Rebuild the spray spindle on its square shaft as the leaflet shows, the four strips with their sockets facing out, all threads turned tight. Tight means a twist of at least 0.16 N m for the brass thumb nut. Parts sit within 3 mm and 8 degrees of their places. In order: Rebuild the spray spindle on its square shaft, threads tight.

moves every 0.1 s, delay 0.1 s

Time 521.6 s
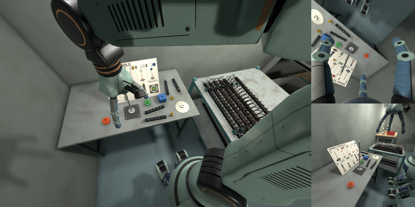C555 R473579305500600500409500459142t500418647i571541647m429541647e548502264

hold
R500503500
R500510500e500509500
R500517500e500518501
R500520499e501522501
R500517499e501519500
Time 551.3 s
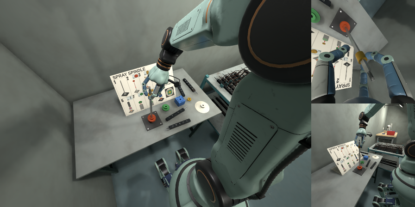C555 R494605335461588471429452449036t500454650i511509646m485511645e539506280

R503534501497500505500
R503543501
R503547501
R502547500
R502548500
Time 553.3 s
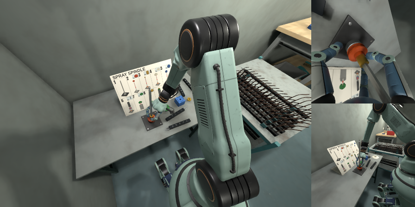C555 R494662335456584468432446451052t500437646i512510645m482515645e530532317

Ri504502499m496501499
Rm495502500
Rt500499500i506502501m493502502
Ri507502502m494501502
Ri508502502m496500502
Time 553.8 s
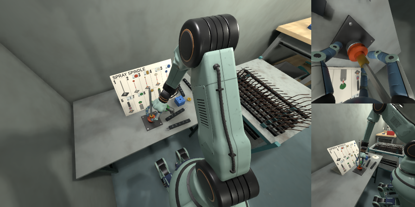C555 R494662335456584468432446451061t500437646i517512644m475517645e530532317

Rt500499500i508503502m498499501
Ri507503501
Rm500499500
hold
R501499501t500512500i504502500m497501500
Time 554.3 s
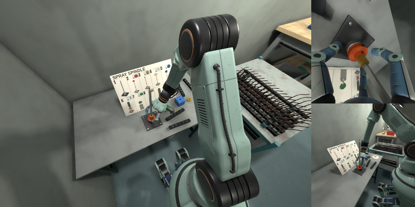C555 R494662335456584468432446451070t500436647i527516646m472516647e530532317

R505497504t500518500
R511493508t500517500m498501500
R523485516t500512500
R535479523500501499500t500512500
R545478525502504496500t500501499i497498499m503499499
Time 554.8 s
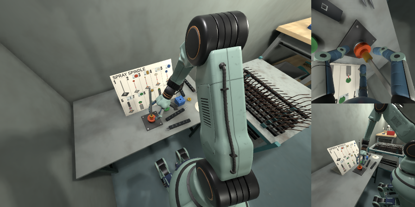C555 R502657340456584469432446451060t500456647i531518647m470517647e533530317

R552481523504507493500t500504499i492495498m508495498
R557486520506509490500t500502500i499499500m501499500
R560491517507511488500t500509499i495497498m505497498
R562495514506513486500t500503500i505503501m495503501
R561498513506514485500t500502500
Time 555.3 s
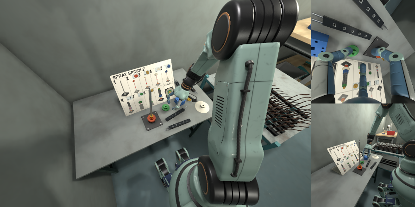C555 R532649352466593483417462459047t500465646i526515645m475514645e545523311

R561501514506515484500
R561504513505515484500t500500501i502501501
R562508513504514485500
R561512514503514486500
R558517514502513488500
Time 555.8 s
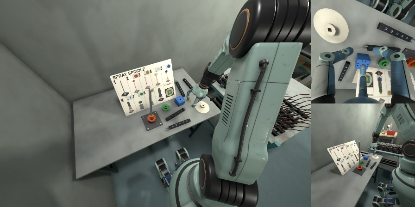C555 R567651360490599498402489482055t500465647i531518647m470517647e554521310

R551522512501511491500
R541526509500509495500
R528527507500506498500
R515521504501503499500
R505514501501502499500
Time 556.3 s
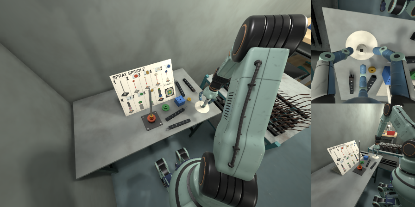C555 R589664365499600499400499499055t500465647i531518647m469517647e564531319

hold
R500503500
R500501500
hold
hold
R499503500t500506500i495497500m504498500
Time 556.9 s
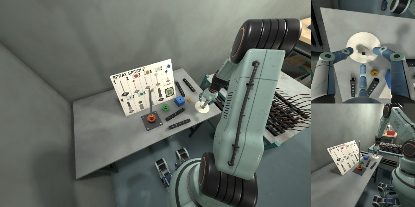C555 R590666366500600500400500500055t500465647i531518647m469517647e565534321

R499507500
R499510500t500506500i495497500m504498500
R499511500t500506500i495497500m504498500
R500510500t500505500i495497500m504498500
R500507500t500506500i495497500m504498500
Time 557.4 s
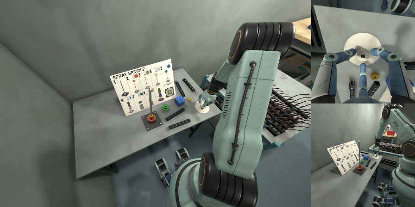C555 R590671365500600500400500500040t500473647i524514647m474515647e566536323

R500503500t500506500i495497500m504497500
R500501500t500506500i495497500m504497500
Rt500501500i498499500m504497500
Rt500502499i498499499m501500500
Rt500507497i492495496m506497497
Rt500512495i486492493m512493494
Rt500513494i484491492m514492493
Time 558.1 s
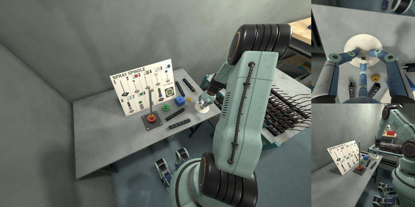C555 R590672366500600500400500500030t500479647i520512647m479512647e566537324

Rt500510496i487492494m511493495
R500499500i488492494
R500493500
R499484500m511494495
R494469500
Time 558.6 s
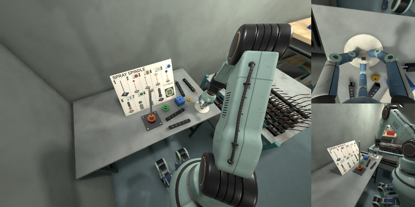C555 R590671365500600500400500500028t500480646i519511647m479512646e566537323

R487456499t500510496i487491494m512493495
R479447499500499500500t500511495i486490493m514492494
R472445499499497500500t500513495i484489492m515491493
R467445497499493500500t500513494i483489491m516491492
R464447496500488500500
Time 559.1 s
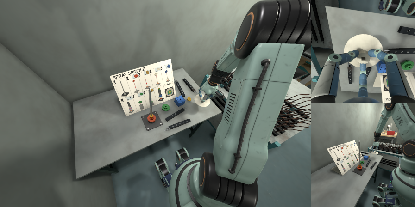C555 R581647365500600500400500498027t500480646i519511646m480512646e557522310

R461448495499484500500
R460450493499481500500
R458451492499478501500
R457452491499476501500
R456453490499475501500
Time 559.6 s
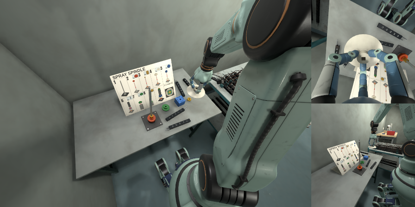C555 R560619361501600501406501467027t500480646i519511646m480512646e546509290

R454454489500474501500
R454457488499474500500
R453458486499473500500
R451460484499473501500
R450463482499474501500
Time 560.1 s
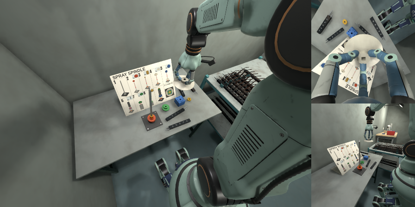C555 R535594354501600501432502427027t500480646i519511646m480512646e543504273

R448466480499476501500
R447470479499477501500
R447477476499479501500
R449487475499482501500
R459502478499486501500
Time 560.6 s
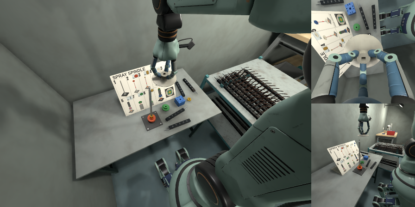C555 R507577343501600501470501405027t500480646i519511646m480512646e544502265

R472515484500490501500
R485517491500494501500
R494512497499497501500
R498506499499498501500
R499503500
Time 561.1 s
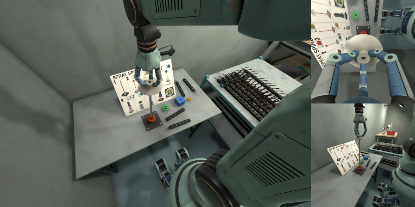C555 R494582335501600501486501401027t500480646i519511646m480512646e544502266

hold
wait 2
R500500500
R500502501
R499505501
R499506500
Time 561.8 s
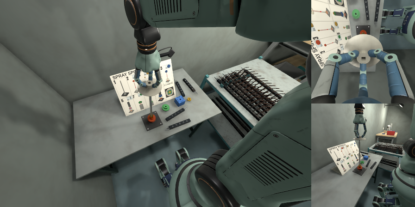C555 R494583335500600500487500401027t500480646i519511646m480512646e543502267

R500505500
R500505500
R500505500
R500505500
R500505500
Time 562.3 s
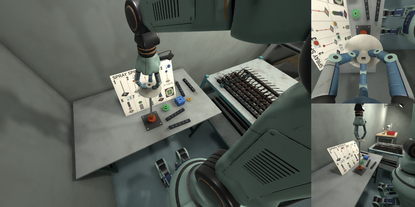C555 R494586335500600500487500401027t500480646i519511646m480512646e543503267

R500506500
R500506500
R500505499
R500505499
R500505500
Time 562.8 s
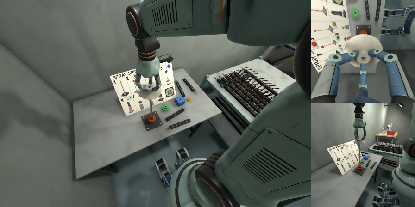C555 R494589335500600500487500401027t500480646i519511646m480512646e542503268

R500506500
R500506500
R500506500
R500505500
hold
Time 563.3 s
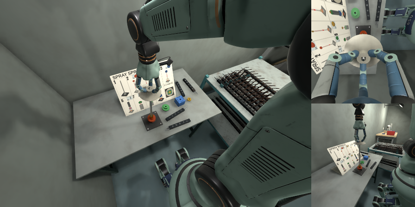C555 R494593335500600500487500401027t500480646i519511646m480512646e542503269

hold
hold
Rt500494500i490493496m510494496
Rt500488503
Rt500488503
Rt500488502i489496495m510497496
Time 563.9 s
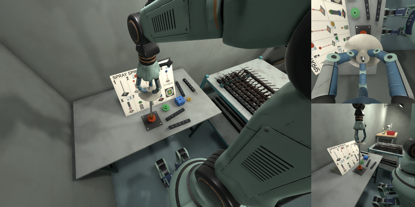C555 R494593335500600500487500401030t500474647i519509646m480510646e542503269

Rt500488501
Rt500488501
Rt500488501
Rt500487500
hold
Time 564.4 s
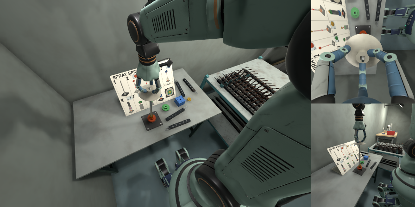C555 R494593335500600500487500401043t500455650i519509646m480509646e542503269

hold
hold
Rt500493498
Rt500489499
hold
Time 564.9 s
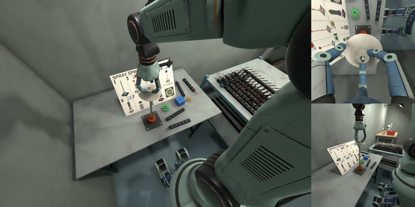C555 R494593335500600500487500401051t500443649i519509646m480509646e542503269

hold
Rt500495500
Rt500495500
Rt500495500
hold
hold
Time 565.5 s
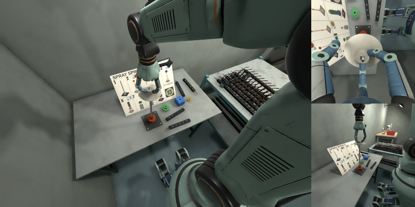C555 R494593335500600500487500401059t500430649i519509646m480509646e542503269

hold
R501502502495500501500
R501505503489500502500
R501509504485500502500
R501513504482500502500
R501516504481500502500
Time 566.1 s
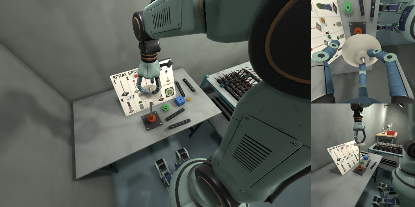C555 R494596335498599483488483402060t500430649i518509646m479510646e538505275

R501518504481500503500
R501520503481500503500
R501522503482501502500
R500526503487501502500
R500531502492500501500
